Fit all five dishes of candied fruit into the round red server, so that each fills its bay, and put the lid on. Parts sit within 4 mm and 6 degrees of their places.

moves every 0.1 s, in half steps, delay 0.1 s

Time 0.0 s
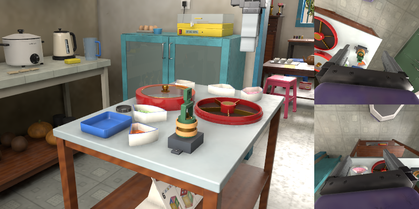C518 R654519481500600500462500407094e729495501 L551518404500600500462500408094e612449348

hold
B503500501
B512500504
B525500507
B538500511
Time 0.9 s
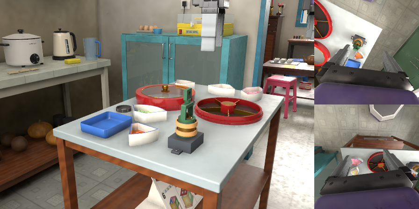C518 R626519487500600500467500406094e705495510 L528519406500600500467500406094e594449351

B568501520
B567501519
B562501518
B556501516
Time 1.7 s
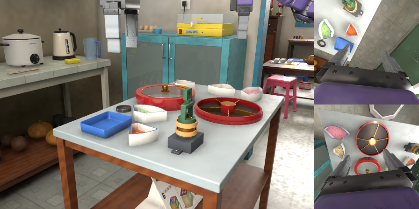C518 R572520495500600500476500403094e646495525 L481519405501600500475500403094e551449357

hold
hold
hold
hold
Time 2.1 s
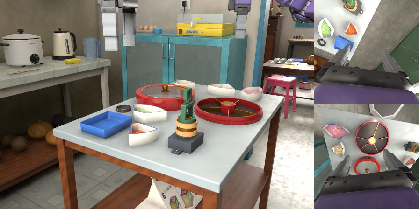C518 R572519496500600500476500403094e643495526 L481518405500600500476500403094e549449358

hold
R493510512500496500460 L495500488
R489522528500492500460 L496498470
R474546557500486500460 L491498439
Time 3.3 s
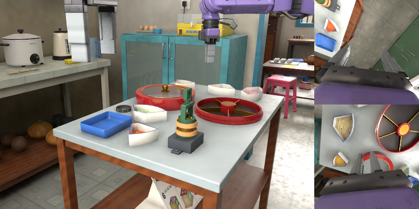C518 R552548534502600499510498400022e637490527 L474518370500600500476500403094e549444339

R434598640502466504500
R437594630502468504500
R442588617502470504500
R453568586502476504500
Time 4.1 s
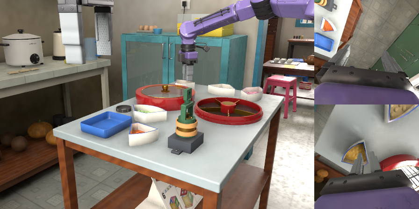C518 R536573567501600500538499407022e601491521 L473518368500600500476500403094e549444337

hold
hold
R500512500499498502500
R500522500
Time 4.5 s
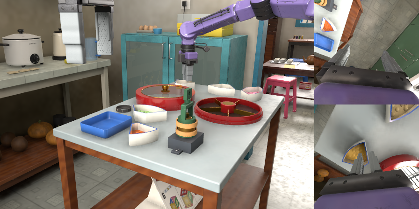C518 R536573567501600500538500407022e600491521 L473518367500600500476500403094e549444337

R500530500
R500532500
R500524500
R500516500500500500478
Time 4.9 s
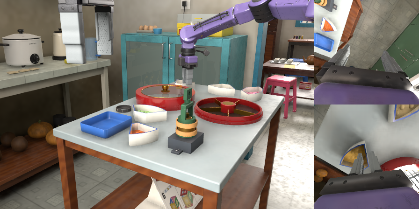C518 R536578567500600500539500408022e599494520 L473518368500600500476500403094e549444337

hold
hold
hold
R499498497500502500500
R503484486500510500500
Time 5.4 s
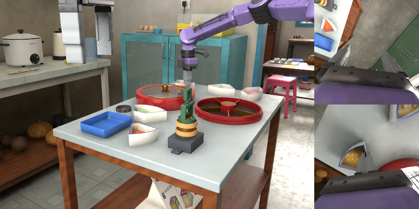C518 R536580567500600500539500408002e599495520 L473518367500600500476500403094e549444337

R510466467500522500500e550466517
R519440430500544500500
R528422399499564502500
R536430369499584502500
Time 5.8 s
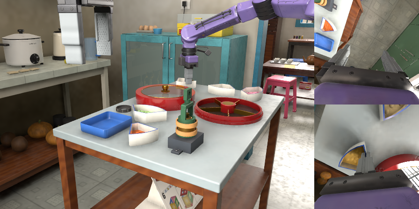C518 R537575562500600500528500404002e605490522 L473519368500600500476500403094e549444337

R541452353498594499500 L501500498
R541480344498600499500e580486509
R540494341498602499500e563500506
R542504342498602499500
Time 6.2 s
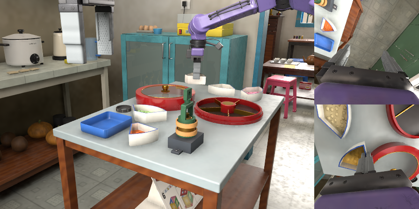C518 R544566539499600501476500403002e622482526 L474518367500600500476500403094e549444337

R542506342498602499500
R544506343498602499500
R542506342497602501500e502482497
R542506342497602501500e483470493
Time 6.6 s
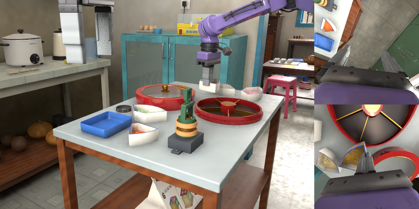C518 R551567512499600501425500434002e628482526 L473518368500600500476500403094e549444337

R543508345498600499500e459456488
R542508354498596499500e438442479
R538508365498588499500e428440473
R530506395498568499500
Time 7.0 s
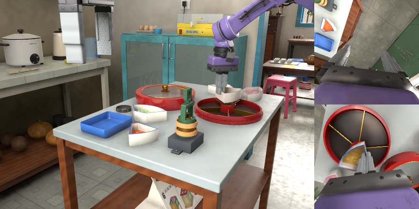C518 R558568486499600501401499487002e623475524 L473518368500600500476500403094e549444337

R521504427498548499500
R512502463498526499500
R506502485
hold
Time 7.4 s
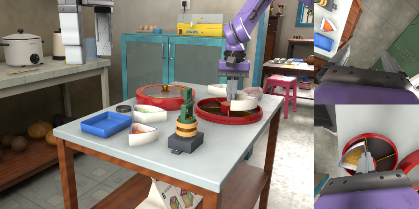C518 R562569471499600500402499521002e614468520 L473519367500600500476500403094e549444337

hold
hold
hold
R498502499
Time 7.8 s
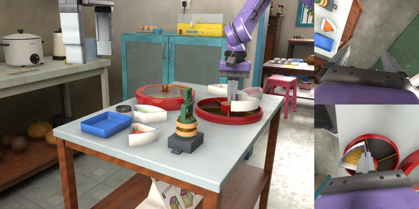C518 R563569471499600500402499522002e613468520 L473518368500600500476500403094e549444337

R496508500499500497500
R496510500
R496512500
R498510499
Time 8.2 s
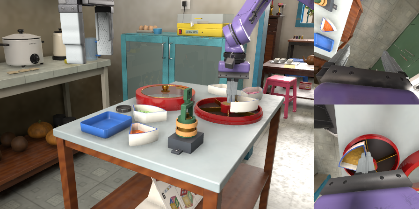C518 R562570471500600500402500522002e612468519 L473518368500600500476500403094e549444337

R500512500
R502512501
R503512499
R501510498
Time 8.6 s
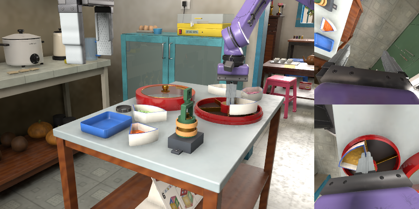C518 R562572471501600500402501522002e610468519 L473518367500600500476500403094e549444337

R501510498
R500512500
R500512500e497512505
R500512500e497512505
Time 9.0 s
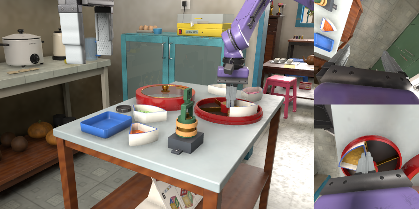C518 R562574471501600500402501522002e609469519 L473518368500600500476500403094e549444337

R500512500e497510505
R500512500e495504501
R501510498
R501510498
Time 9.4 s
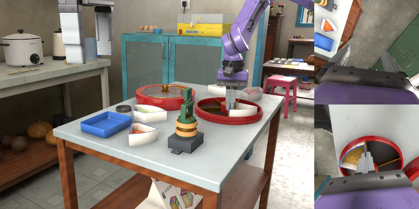C518 R562577471501600500402501522002e608471519 L473518368500600500476500403094e549444337

hold
R500504500
hold
hold
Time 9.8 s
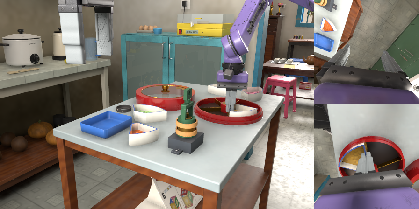C518 R562578471501600500402501522002e607471519 L473518368500600500476500403094e549444337

hold
R500500500500500500517
hold
hold
hold
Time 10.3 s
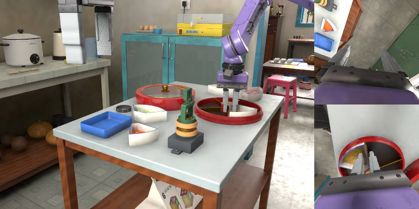C518 R562578471500600500402501522019e607471519 L473518368500600500476500403094e549444337

R500494500
R500478500
R505462507500496500503
R513448521500486500500
R524452539500472500500e591514527
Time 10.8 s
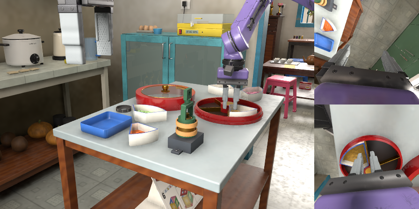C518 R562574471500600500402500521022e609470519 L473519367500600500476500403094e549444337

R532468553500460500500
R539488564500452500500
R540500567500448500500e614564522
R539504561498448499500e576504500
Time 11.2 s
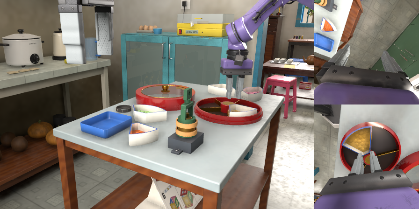C518 R567569481500600499400500498022e626475524 L473518368500600500476500403094e549444337

R537504556501452498500e519400467
R537504560501454498500e475340439
R536502562503456499500e461342427
R536502567502452501500e464376426
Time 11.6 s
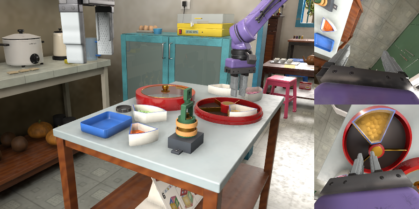C518 R574570491501600499405500469022e633466521 L473518368500600500476500403094e549444337

R547504582502440501500e469400429
R559506603499426502500e475422435
R567506617499414502500e485446450
R568506622502408501500e492468470
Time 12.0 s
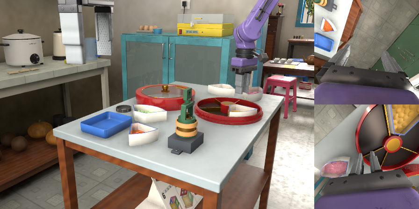C518 R582571505500600499422499437022e628447509 L473518368500600500476500403094e549444337

R570506623502406501500e500488488
R574508625502402501500e504500500
R575510626500402500500e507512511
R575510623502402501500e511520518
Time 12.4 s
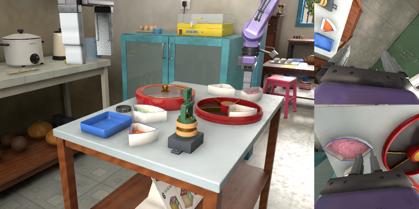C518 R594572527500600499467499406022e628443506 L473519367500600500476500403094e549444337

R567508612503412499500e512522523
R553506588503430499500e510520519
R534504557501452498500e505516515
R518502529e500510507
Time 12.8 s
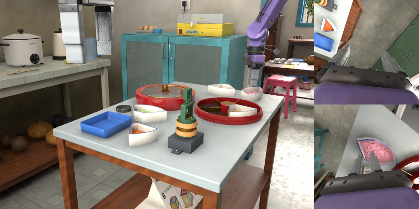C518 R605573546499600500514500401022e631447509 L473518368500600500476500403094e549444337

Re498504503
R502500501500496500500
hold
hold
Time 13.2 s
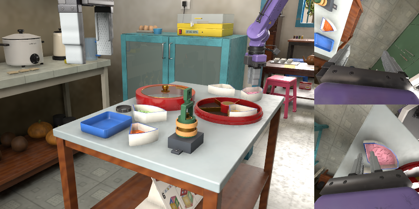C518 R606573548500600499522499402022e631448510 L473518367500600500476500403094e549444337

R498500499
R498504499
R496512500
R496524500503500499500e476512509
R496530500e471516511
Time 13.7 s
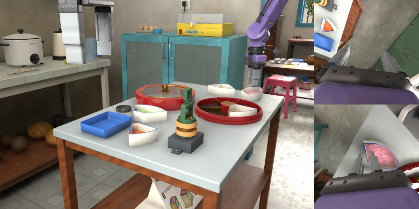C518 R606574548500600499522499403022e631448510 L473518367500600500476500403094e549444337

R498530499e471516511
R499522502e482512508
R500512500500500500478e485508505
Re492504502
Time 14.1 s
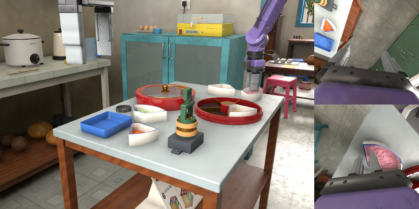C518 R605579548500600500522500403022e627451512 L473519368500600500476500403094e549444337

hold
R500500500
R498496496500498500500
R492484486500494500500e489484487
R479466467500486500500e475464467
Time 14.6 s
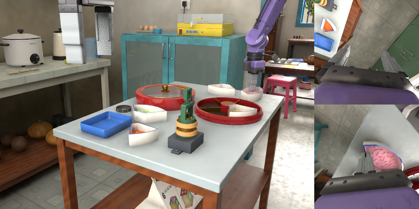C518 R605580548500600500522500403002e626451512 L473518368500600500476500403094e549444337

R461440439500474500500e466442443
R442428412500462500500e467432428
R427438389500452500500e466438427
R421462376497448501500e463454435
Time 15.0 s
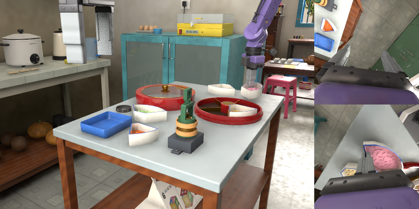C518 R600572540500600501535501406002e621443504 L473518368500600500476500403094e549444337

R417484372497444501500e453470445
R418496373497444501500e449482452
R422502379498448499500e447488456
R432502394497454501500e453494462
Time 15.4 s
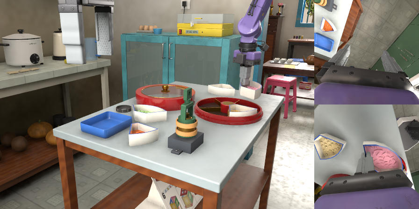C518 R586567518500600501563501422002e612436493 L473518368500600500476500403094e549444337

R447502419497466501500e466498471
R466500446497478501500
R484500472
R494500490
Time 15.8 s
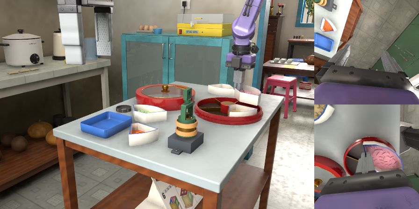C518 R577568503500600501578500438002e605435487 L473519367500600500476500403094e549444337

hold
R500500500500498500500
hold
hold
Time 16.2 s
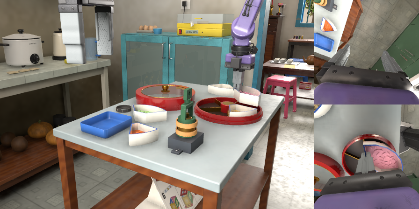C518 R576568502500600500580500440002e605435487 L473518368500600500476500403094e549444337

R501500498498500499500
R501504498
R501508498497500501500
R501510498497498501500
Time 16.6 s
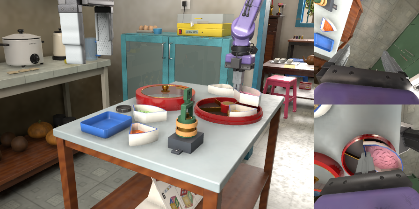C518 R576568502500600500580500440002e604435487 L473518368500600500476500403094e549444337

R500510500
R500510500
R500512500
R501512498
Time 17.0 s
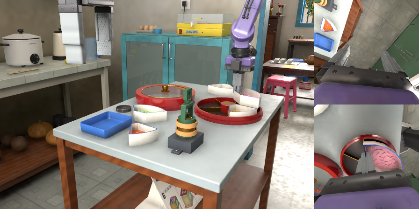C518 R576570502500600499581500441002e603437488 L473518368500600500476500403094e549444337

R500512500
R500510500
R500510500
R503510499
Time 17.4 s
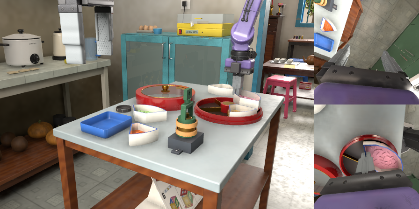C518 R576572502500600499581500441002e601438489 L473518368500600500476500403094e549444337

R501512498
R501512498
R501512498
R500510500
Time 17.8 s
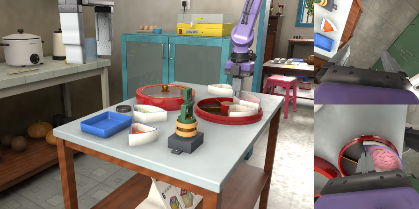C518 R576575501500600499581500441002e600440490 L473518368500600500476500403094e549444337

R500510500
R500510500
R500510500
R500510500
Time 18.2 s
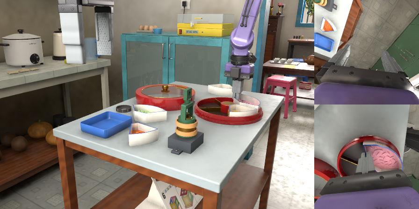C518 R576577501500600499580500441002e598441491 L473518368500600500476500403094e549444337

hold
R501504498
hold
hold
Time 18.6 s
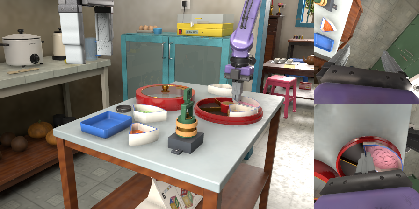C518 R576578502500600499581500441002e597442491 L473518368500600500476500403094e549444337

R501502498500500500517
hold
hold
hold
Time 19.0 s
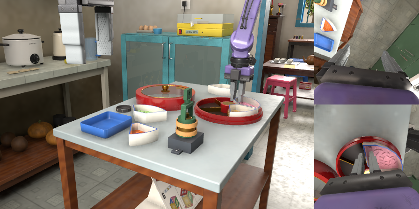C518 R576578501500600500581500441019e596443491 L473518367500600500476500403094e549444337

R499498502
R499488502
R500476500
R496466495500498500503
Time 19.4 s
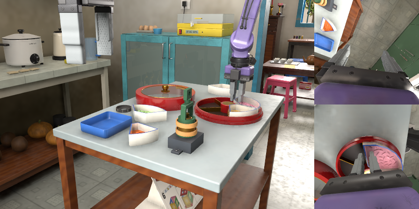C518 R576578502500600500581500441019e597442491 L473518368500600500476500403094e549444337

R490462490500496500500
R470470476500484500500
R446484458500472500500
R417496436500456500500
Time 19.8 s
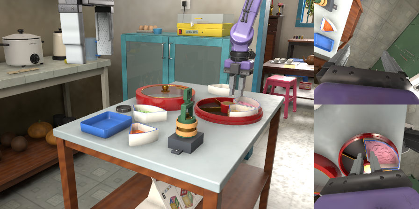C518 R574572500500600500582500443022e600438488 L473518368500600500476500403094e549444337

R397502418500446500500
R384502408500440500500
R380502404500438500500
R378502403499436502500
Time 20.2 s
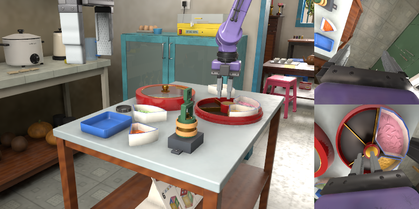C518 R558572488501600500595500469022e592440482 L473519368500600500476500403094e549444337

R378502403497436501500
R378502403497436501500
R377502404499436502500
R377504404499436502500
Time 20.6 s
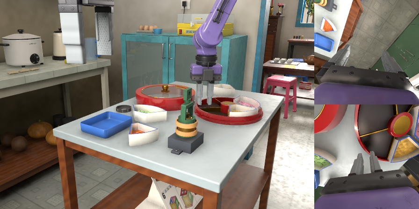C518 R538572471501600500600499507022e582446477 L473518367500600500476500403094e549444337

R378504403499436502500
R378502403499436502500
R377502404499436502500
R382502409499438502500
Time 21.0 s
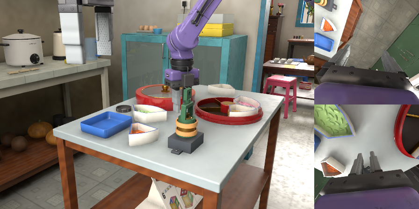C518 R517573454501600500590499544022e571457472 L473518367500600500476500403094e549444337

R390502414499444502500
R412502431499454502500
R437502453499468502500
R464502475499480502500
